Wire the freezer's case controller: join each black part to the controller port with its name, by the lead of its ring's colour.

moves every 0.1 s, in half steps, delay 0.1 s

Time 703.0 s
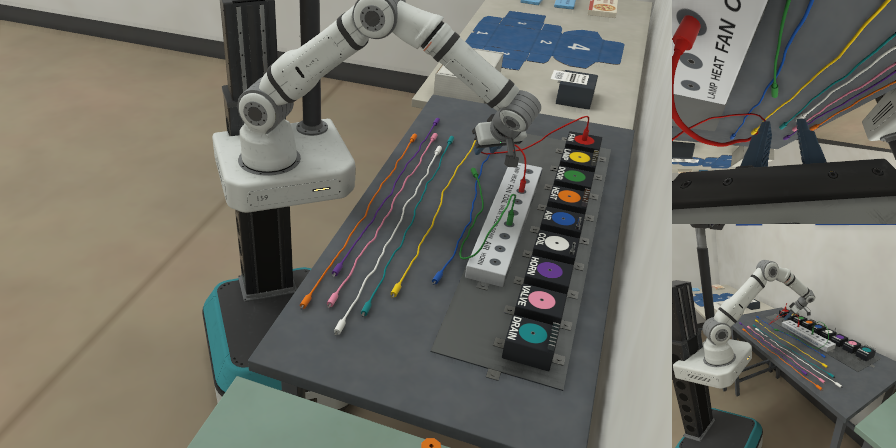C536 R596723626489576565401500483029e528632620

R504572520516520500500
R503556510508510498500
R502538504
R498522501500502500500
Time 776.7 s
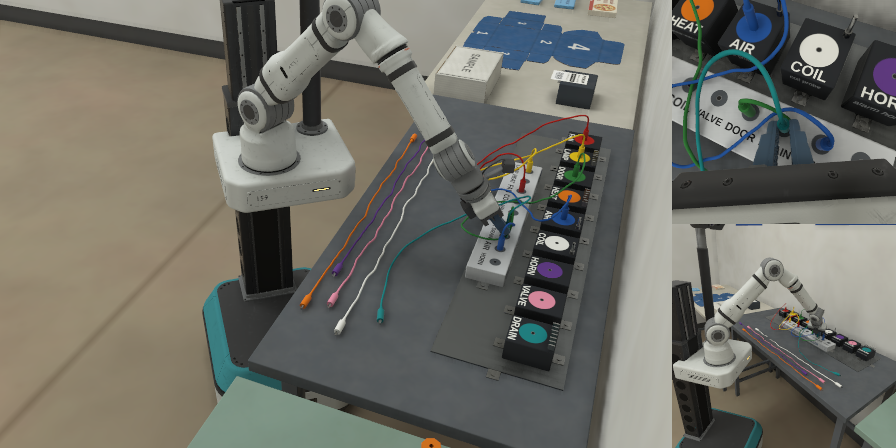C536 R599735563558581506510500401012e512627604

hold
hold
R500498500500500500517
hold
hold
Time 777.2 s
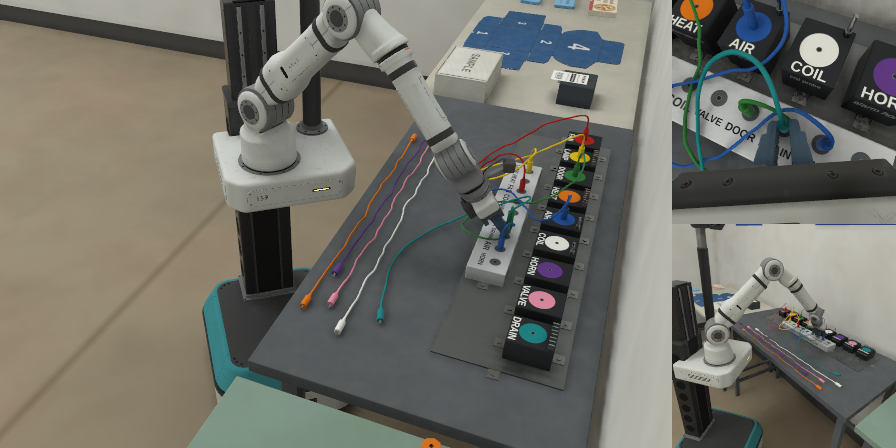C536 R599735563558582506510500401013e512627605

hold
hold
hold
R497496499
R493490499
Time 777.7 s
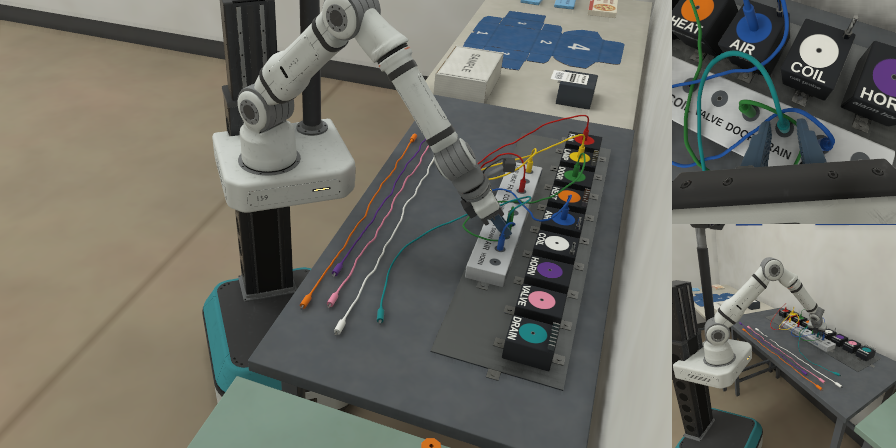C536 R599735563558581506510500401029e512627605

R485478497
R473462497
R462440498
R452422496
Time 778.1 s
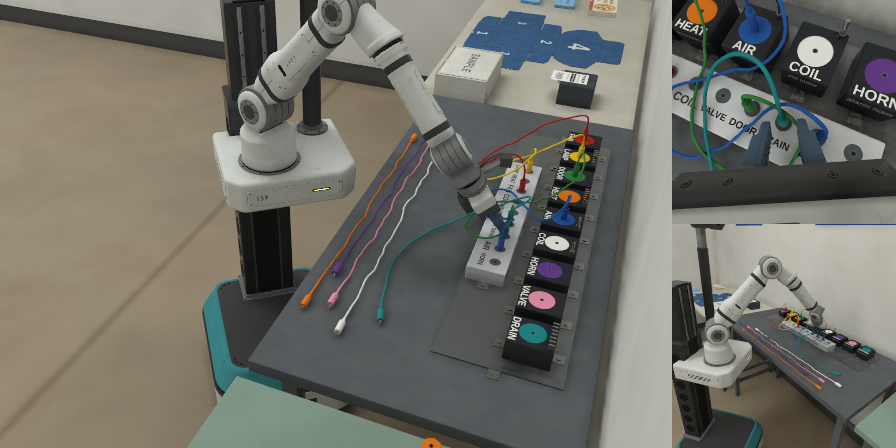C536 R596730562558581506510500401029e508624606

R445414491500496504500
R439416485500490512500
R437428477497482520500
R436444471494472531500
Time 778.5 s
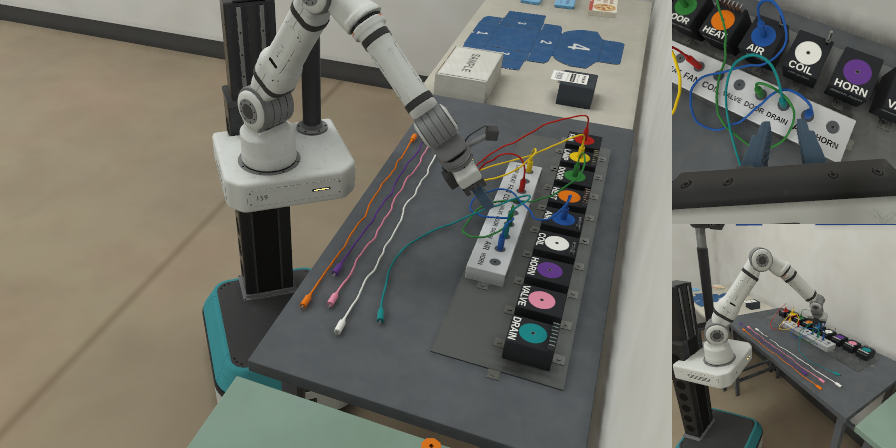C536 R584713560555583507513500401029e497615612

R433462461490464540500
R434480454485460547500
R434490450479456550500
R434492450475454550500
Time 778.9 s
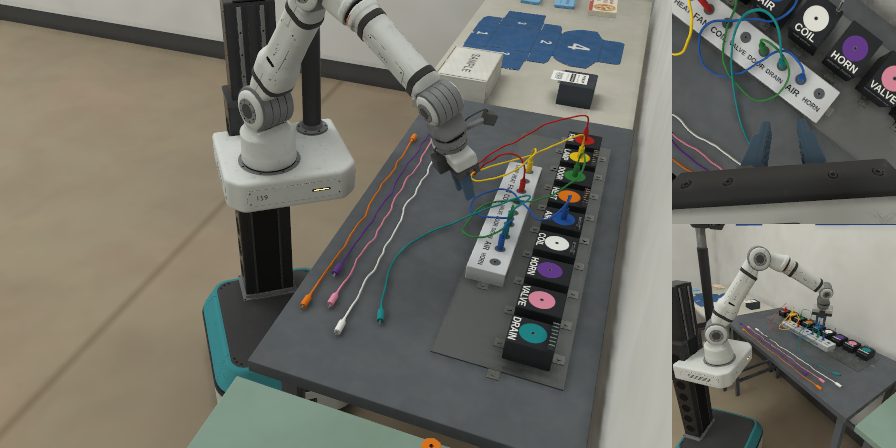C536 R570704553528595510536499407029e495615610

R434494450470454549500
R434496450466452546500
R435502449462452543500
R435508449459454541500
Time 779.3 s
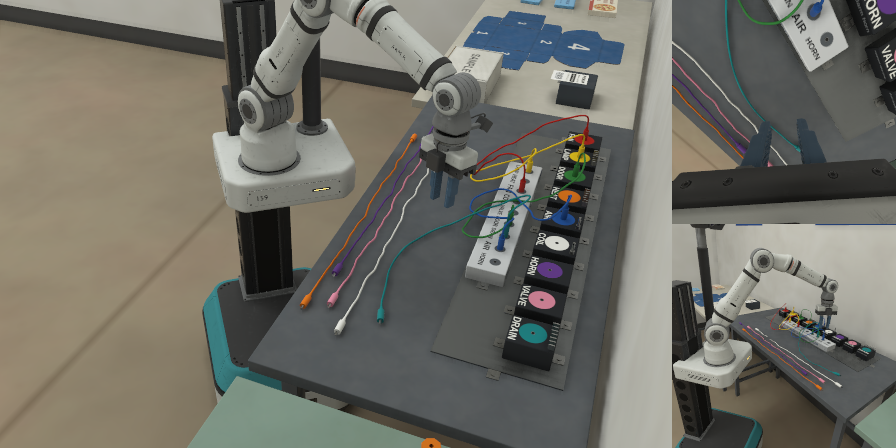C536 R555703542493599493565499424029e498617609

R436520450456454536500
R440532453455454531500
R444548455455456527500
R448560460457460521500
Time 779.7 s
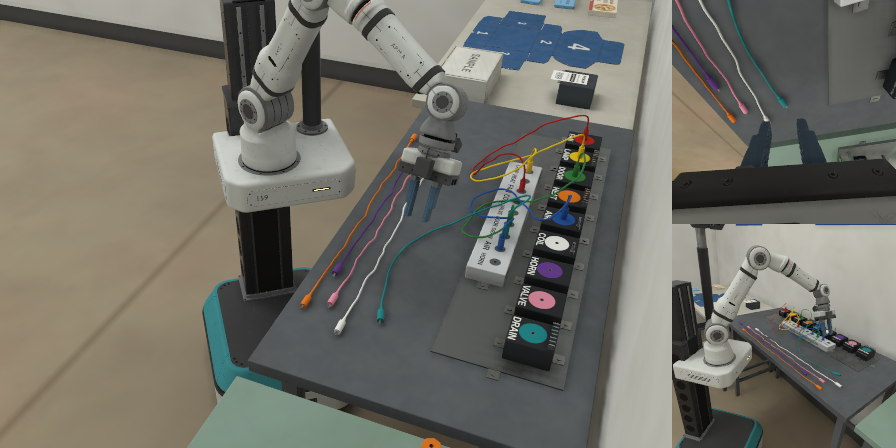C536 R542706531476587458587500450029e496614613

R454566466460464515500
R461568471466468512500
R470570478473474508500
R475572484480480504500
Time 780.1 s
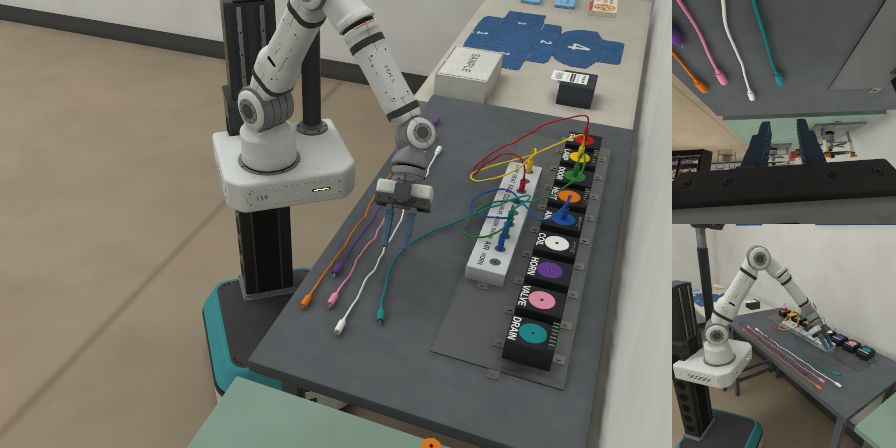C536 R531719523481567429597500474029e496615612

R484568491486486503500
R491560496492490502500
R496546497496496500500
R497532499
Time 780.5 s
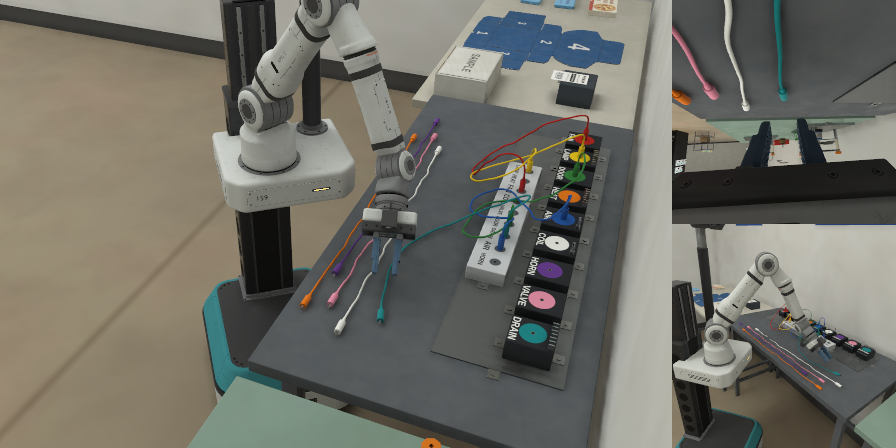C536 R528733520488558420599500485029e501621604

R500518500
R500508500
hold
hold
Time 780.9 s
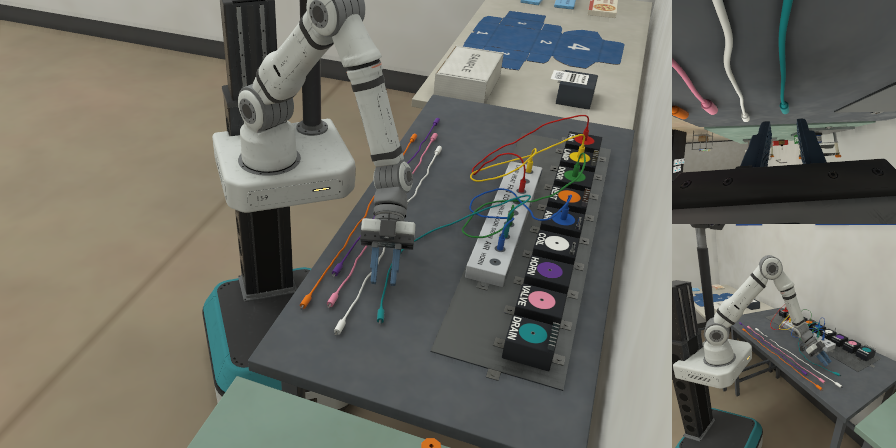C536 R528738520488558419599500485029e504624601

hold
R500502491500498500492
R497506481
R495514466500498500500
R495518457500498500500
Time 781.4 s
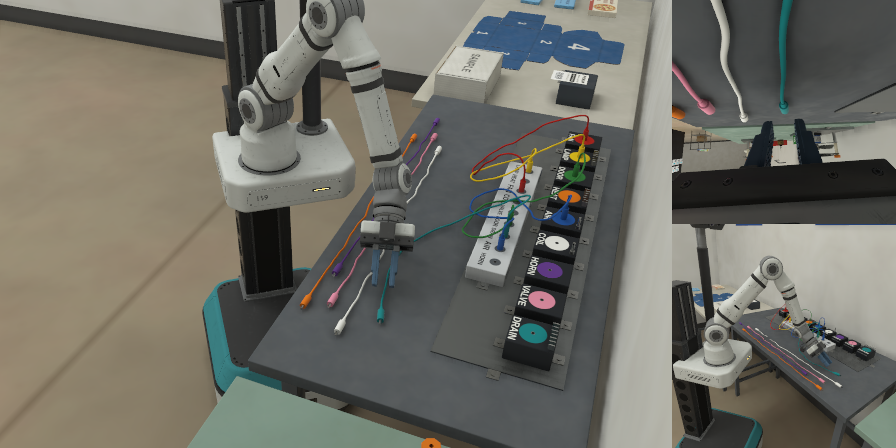C536 R527739518489558419599500486021e503625600

R496520455500496500500
R497522461
R496522472
R498522483
